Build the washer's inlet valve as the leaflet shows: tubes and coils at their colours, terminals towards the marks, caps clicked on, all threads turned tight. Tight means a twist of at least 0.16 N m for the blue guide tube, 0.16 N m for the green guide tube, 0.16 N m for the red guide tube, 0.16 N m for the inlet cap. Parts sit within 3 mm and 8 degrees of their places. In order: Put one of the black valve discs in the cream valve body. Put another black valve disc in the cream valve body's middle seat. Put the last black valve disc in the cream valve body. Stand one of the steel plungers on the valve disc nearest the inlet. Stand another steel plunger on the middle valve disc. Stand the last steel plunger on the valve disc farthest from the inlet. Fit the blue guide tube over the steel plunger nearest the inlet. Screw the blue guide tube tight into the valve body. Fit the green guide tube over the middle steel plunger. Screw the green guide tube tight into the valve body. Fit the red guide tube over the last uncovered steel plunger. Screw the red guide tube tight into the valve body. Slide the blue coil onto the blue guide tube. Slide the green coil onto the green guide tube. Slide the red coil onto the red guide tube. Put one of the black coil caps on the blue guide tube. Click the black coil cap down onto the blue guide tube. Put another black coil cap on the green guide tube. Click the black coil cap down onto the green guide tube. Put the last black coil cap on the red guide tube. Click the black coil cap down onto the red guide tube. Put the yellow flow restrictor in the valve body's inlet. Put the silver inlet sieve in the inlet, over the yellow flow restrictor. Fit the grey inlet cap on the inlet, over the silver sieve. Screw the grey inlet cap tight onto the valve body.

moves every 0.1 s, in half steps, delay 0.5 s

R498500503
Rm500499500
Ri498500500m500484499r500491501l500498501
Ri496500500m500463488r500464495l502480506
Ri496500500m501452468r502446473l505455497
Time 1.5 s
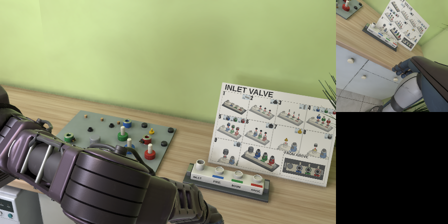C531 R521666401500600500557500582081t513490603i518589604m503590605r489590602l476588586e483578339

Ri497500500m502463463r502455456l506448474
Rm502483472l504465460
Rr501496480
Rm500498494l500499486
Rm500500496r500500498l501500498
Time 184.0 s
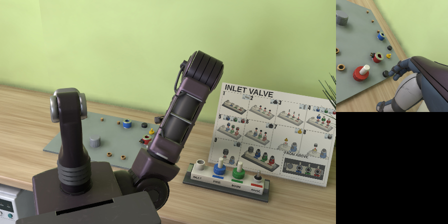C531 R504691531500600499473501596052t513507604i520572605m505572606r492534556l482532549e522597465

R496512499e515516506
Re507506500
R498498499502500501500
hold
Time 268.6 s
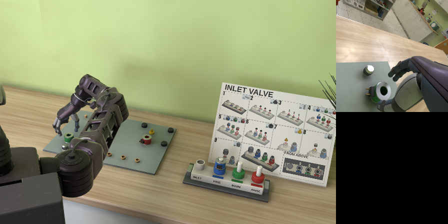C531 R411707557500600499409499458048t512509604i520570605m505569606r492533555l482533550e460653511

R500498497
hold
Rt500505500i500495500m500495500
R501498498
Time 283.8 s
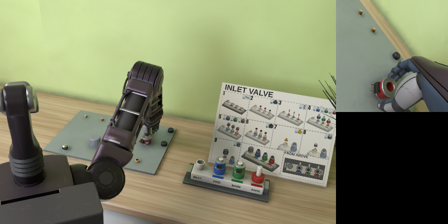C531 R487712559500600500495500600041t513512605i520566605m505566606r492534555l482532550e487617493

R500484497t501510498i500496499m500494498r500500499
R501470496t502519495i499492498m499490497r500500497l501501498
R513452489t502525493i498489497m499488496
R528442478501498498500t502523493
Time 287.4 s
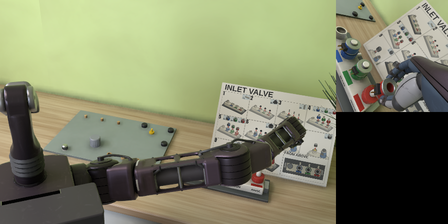C531 R583687500500600500484500599028t513518604i521559605m506559606r491535547l482535543e541641432

R496498502
R495498504
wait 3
R494500501
R493500503 B499499500
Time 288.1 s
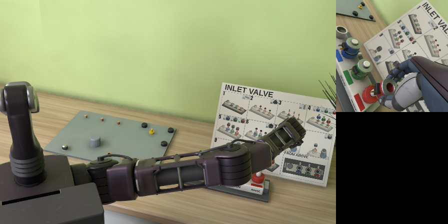C531 R583688500500600500484500599028t514518604i520559605m506559606r491536547l482535543e541641432

R489498502 B498497500
R486498502 B497495500
R483498503 B495494500
R481500506500498500500 B494493500
R475498507 B493491500
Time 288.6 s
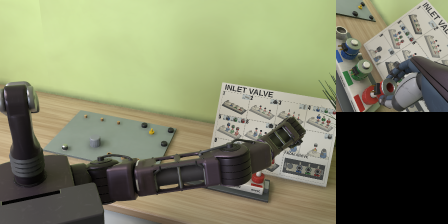C531 R583688500500600500484500599028t514518604i520559605m506559606r491536547l482535543e541641432

R473498507 B493490500
R470498508 B492489500
R467498508 B491489500
R466498510 B491488500
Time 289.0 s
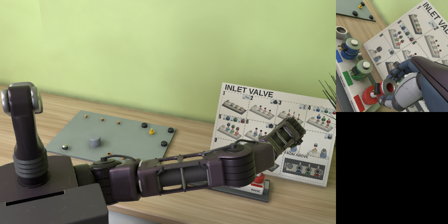C531 R583688500500600500484500599028t514518604i520559605m506559606r491536547l482535543e543640430

R464498509 B491487500
R463498510 B490487500
R466500510e495484496 B490487500
R464498509 B490487500
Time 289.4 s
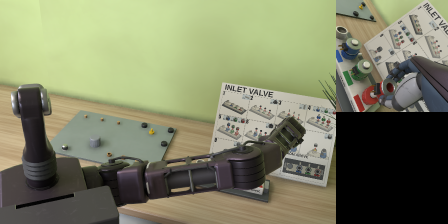C531 R583688500500600500483500598028t514518604i520559605m506559606r491536547l482535543e547638426

R464498509 B490487500
R466498510 B490487500
R469498509 B491488500
R470498508 B492489500
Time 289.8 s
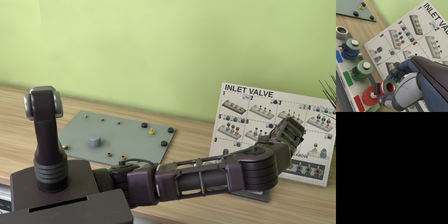C531 R582688500500600500483500598028t514518604i520559605m506559606r491536547l482535543e553635422

R470498508 B493490500
R473498507 B493491500
R477498508 B494492500
R482498504 B495494500
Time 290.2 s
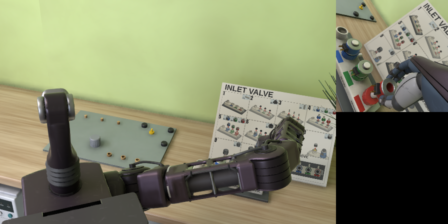C531 R583688500500600500483500599028t514518604i520559605m506559606r491536547l482535543e559632419

R485500504 B496495500
R488500503 B497496500
R492498501
hold
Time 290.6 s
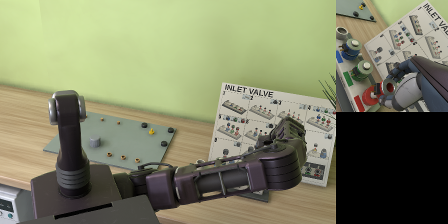C531 R582688500500600500483500599028t514518604i520559605m506559606r491536547l482535543e563630418

hold
R497498500500470500500
R497500500500440500500
R499500502500424500500
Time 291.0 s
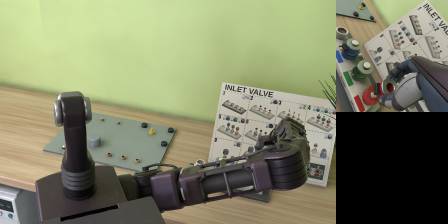C531 R583688500500600500483500599028t514518604i520559605m506559606r491536547l482535543e566629417

R498500503500428500500
R496498502500454500500
R494498501
hold
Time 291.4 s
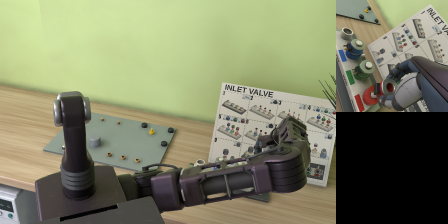C531 R582688500500600500470500595028t514518604i520559605m506559606r491536547l482535543e567631417

hold
hold
hold
R497500500t501524493
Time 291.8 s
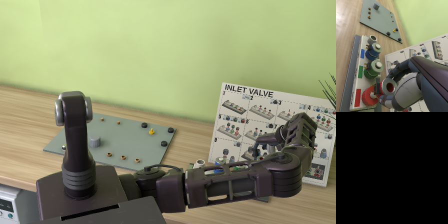C531 R583688500500600500434500575028t514518604i520559605m506559606r491536547l482535543e569641425

R498500499
hold
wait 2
R497500500498500499500
R497502500
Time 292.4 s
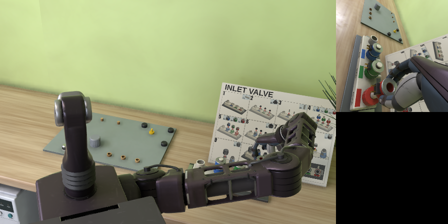C531 R582688500500600500434500575028t514518604i520559605m506559606r491536547l482535543e569641426

R497504500497502500500
R498504503
R496504505500500500500
R496506505
R497510500
R497514498
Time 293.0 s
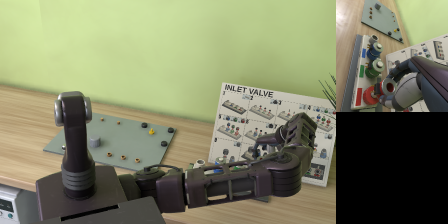C531 R583688500500600499434501575028t514518604i520559605m506559606r491536547l482535543e569641426

R498522499
R497526500
R497528500
R497524500
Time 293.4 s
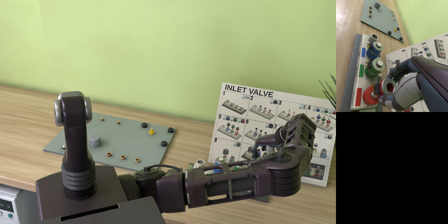C531 R583690501500600499435501576028t514518604i520559605m506559606r491536547l482535543e569642427

R498516499
R498508499
Rt500517496i498492498m500491497
R497500500
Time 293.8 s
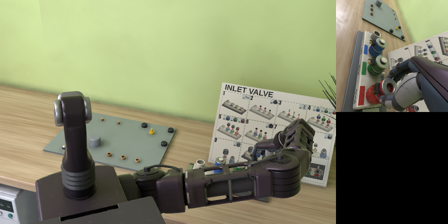C531 R583695501500600499435501576028t514518604i520559605m506559606r491536547l482535543e570643427

hold
hold
Rt500509498i499496499m500495498
Rt500501500i501500500m499500500
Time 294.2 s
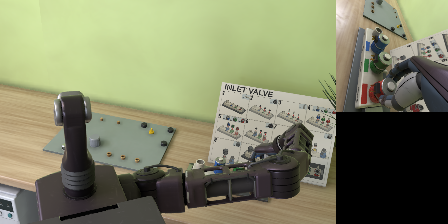C531 R583698500500600499435501576028t514518604i520559605m506559606r491536547l482535543e570644427

R498500499500502500500t500498500i500502500m500502500
R498498499t500496500i500504500m500504500
R497496500t500492500i499509500m500510500r500500501l500500501
R497490500t499493500i500509500m500510499r500499504l501498503
R497476500t499496500i500505500m500506499r500499503l500499503
R493464503t499500500m500501500r500498505l501498505
R474456508500496500500r500500503l500499504e496480502
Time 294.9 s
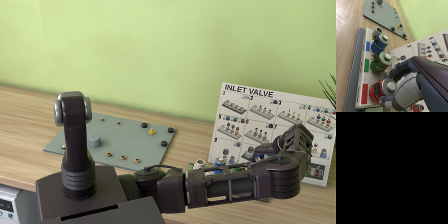C531 R583698500500600499435501576032t514516605i520560605m506560606r491536547l482535543e570644427

R449456515500492500500t500501500r500501503
R422468525500488500500m499499500r500500502
R401480534500486500500l500500501
R390488539500486500500
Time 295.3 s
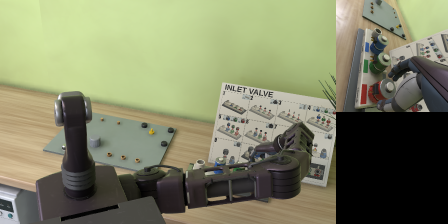C531 R583696500500600499435501576048t513509605i520569605m506570605r491535550l482534545e570644426

R389494543500488500500r500500501
R393498548502492501500r500500501
R397502554
R402504560
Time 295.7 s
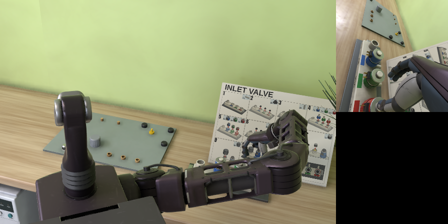C531 R574688503500600499432501573046t513510605i520569605m506569606r492535554l482533549e569640427

R405506569502504501500
R412508577500510500500
R420510583500514500500
R430512590502520501500
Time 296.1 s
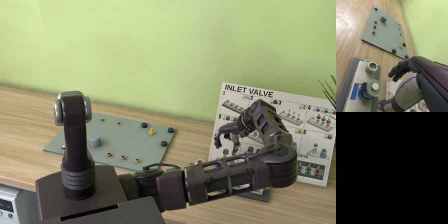C531 R552686512501600499426501567046t513510605i520569605m505569606r492534555l482533550e568640433

R438512596503524500500
R445516599503530500500
R453518602501534498500
R462520601501536498500
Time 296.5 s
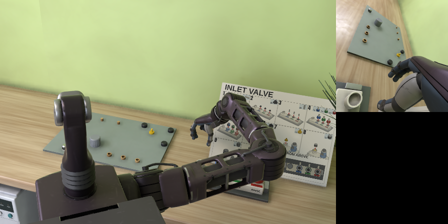C531 R533687526500600499428501569046t513510605i520569605m505569606r492534555l482533550e566648448

R467522597501538498500
R474526590502540497500
R479528586504540498500
R483534574504536498500
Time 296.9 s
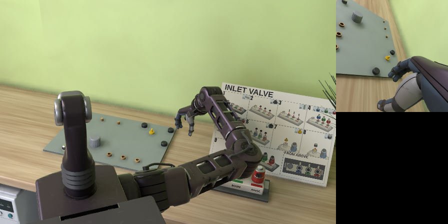C531 R520690546499600499440501580046t513510605i520569605m505569606r492534555l482533550e555663468

R487538562502534497500
R492538541502526497500
R496534519502518497500
R502520504
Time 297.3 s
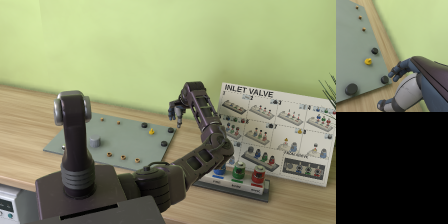C531 R513695566499600498464501593046t513510605i520569605m505569606r492534555l482533550e538668484

hold
hold
hold
hold
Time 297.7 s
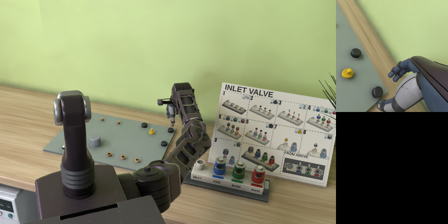C531 R509703580499600499486501599046t513510605i520569605m505569606r492534555l482533550e523669492

hold
hold
R499496494
hold
R501498496
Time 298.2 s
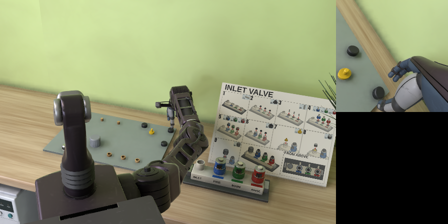C531 R510706581501600500490500599046t513510605i520569605m505569606r492534555l482533550e522670492

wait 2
R500508497t500502500i500499500m500499500
R500518497t500508499i500496500m500496499r500500499
R498528499t500503500i500498500m500498499r500499500
R497532498t501512498i500494499m500493498r500500499l501500499
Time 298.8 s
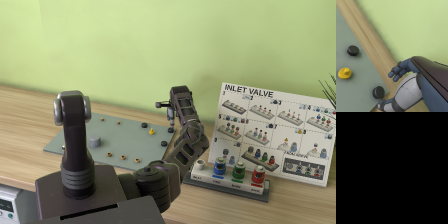C531 R510706581501600500490500599046t513510605i520569605m505569606r492534555l482533550e523670492

R497530498t500503500i500498500m500498500r500500501l501500500
R500520497t501512498i500494499m500494499r500500499l500500499
R500508497t499495501i500501501m500501501r500500501l500500501
hold
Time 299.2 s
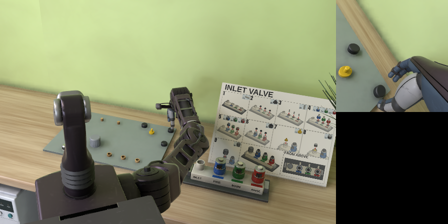C531 R510708581501600500490500599043t513512605i520568605m505568605r492534555l482533550e523671492

hold
hold
Rt500505500i500494500m500495500
R498498499500502500500
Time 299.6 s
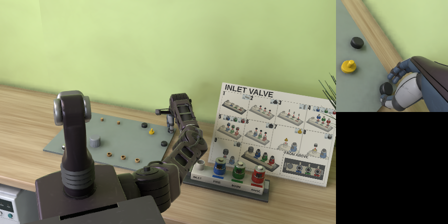C531 R510714581500600500490500599030t513520604i520563605m505563604r492534555l482533549e522673491

Ri500494500
Rt500505500i500493500m500495500
Rt500505500i500494500m500496500
Ri500493500m500495500
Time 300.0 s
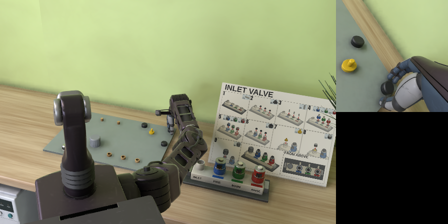C531 R510714581501600500490500599036t512515605i520564606m505564605r492534556l482533550e522673491

R500498497500502500500t500499500i500498499m500495500
R500496497
R498484496t501507498i500495498m500499499
R500468493500502500500t502513497i499494499m500499499r500500498l500500498
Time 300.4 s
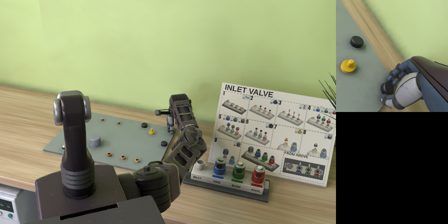C531 R510714581500600500491500600024t512521605i520557606m505558605r492534556l482533550e521673492

R509450481500506500500m500500499l501500498
R517438466502508501500t501510498i499494499m500498499r500500497e555484478
R531436444502510501500i499492498m500497499l501500498e579484463
R540438425500512500500t501509498m500496499r500500498
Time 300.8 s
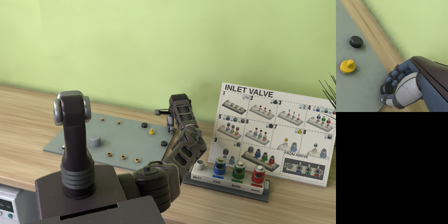C531 R510714581500600499491501600021t512520605i520554605m505553605r492534556l482533550e521673492

R546446412498512499500t501511497i499491497m500496498r500500498l500500498
R550452408499512502500t502512497r500500498l500500498e588470433
R553458403499512502500r500500498e588456423
R555464401497512500500i498493498r500500498l500500498e580452417
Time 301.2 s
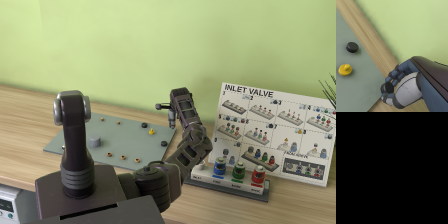C531 R512705578500600500495500600019t512523604i520554606m505555605r492534554l483533548e528671489

R555470401497512500500
R555472401499514502500r500501498l500501498
R556476400499514502500
R556478400497514500500
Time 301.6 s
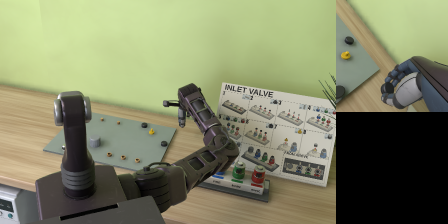C531 R521694561501600501504499600018t512523604i521553606m505554605r492534551l482533546e546667477

R556484400497512500500
R553488403497512500500t503512497i498492497m500497499r500501499l500501499
R549496412499512502500
R541502426499510502500
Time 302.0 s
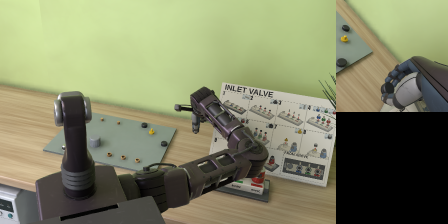C531 R533688541501600501513499599018t512523604i520553606m505554604r492534549l482533544e561656459

R529514447499508502500
R518524469
R507526487498502499500
R500520497
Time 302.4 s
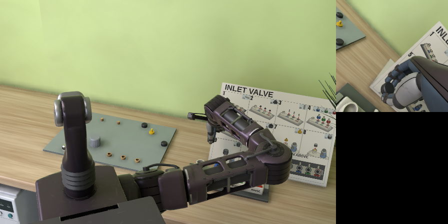C531 R544685521501600500522500598018t512523604i520553606m505554604r492535548l482534543e568642437

R497514500
R497510500
hold
hold
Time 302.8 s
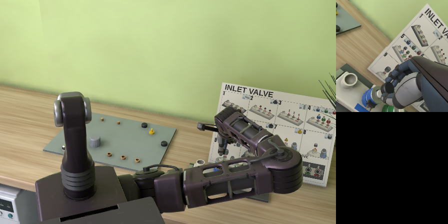C531 R551687509500600500528500596018t512523604i520553605m505554604r492535547l482535543e568636423

hold
hold
hold
R496500502
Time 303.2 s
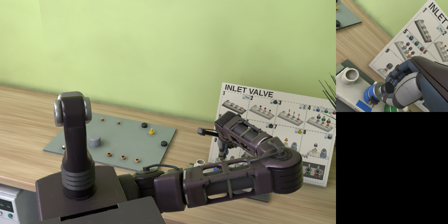C531 R551690509500600500528500596018t513523604i520553605m505554604r492535547l482535543e568636423

hold
R496500502
hold
Rt501512498i499491498m500497500r499501499
R497500500
R496502499
R496506499
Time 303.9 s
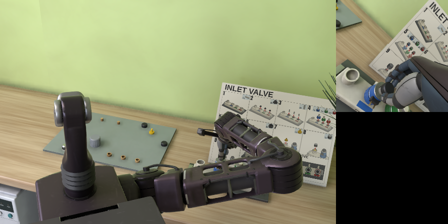C531 R551691509500600500528500596018t513523604i520553605m505554604r492535547l482535543e568637424

R497506500
R499506502
R500506503
R500506503
R499506502
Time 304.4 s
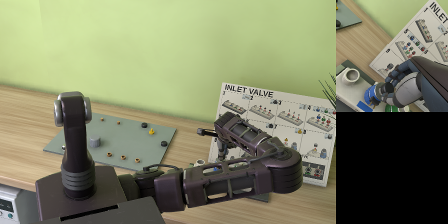C531 R551691509500600500528500596018t512523605i520553606m505554605r491536547l482535542e568637424

R496506499
hold
hold
Rt503512496
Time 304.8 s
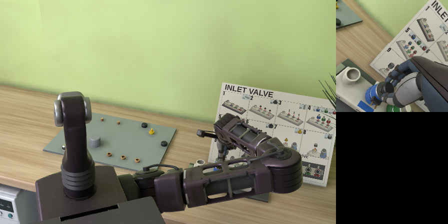C531 R551692509500600500528500596018t512523605i520553606m505554606r491536547l482535542e568637424

hold
Rt502509498i499493498m500498499
Rt500503500i500498500m500499500
Rt499499501i500501500m500501500
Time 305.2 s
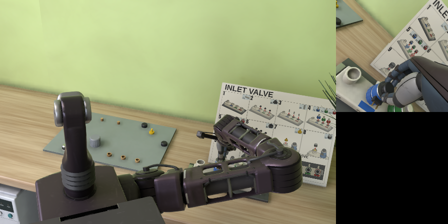C531 R551693509500600500528500596018t511523605i520553606m505554605r491536547l482535542e568637424

R497502500500502500500t500497500i500503500m500503500
R497500500t500495500i499505500m500506500
R497496500t501494499i500509499m500508500r500499504l501498502
R498492499t501497499i499506499m500504500r500499503l500499504
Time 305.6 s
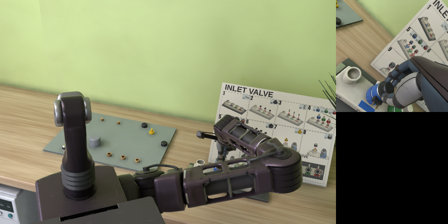C531 R551694509500600500528500596019t512522605i521553606m505554605r491536547l482535542e568637424

R498486499t501500499i500503499r500498506
R498482499r500500503l500499505
R498484499i500499500r500501503
R498490499r500500502l501499503
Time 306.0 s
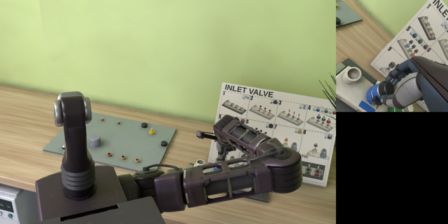C531 R551694509500600500529500596026t511519605i520557606m505558606r491536547l482535542e568637425

Rr500500502
hold
Rr500499501
hold
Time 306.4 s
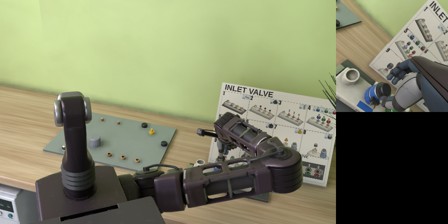C531 R551691509500600500529500596031t512517604i520561605m505561605r491535552l482533548e568636424

Rt500504500i500496500m500495499r500499501
hold
Ri500496500m500495500
R497498500500502500500t500503500i500495500m500496500
Rt500503500m500496500
R497500500t500503500i500495500m500495500
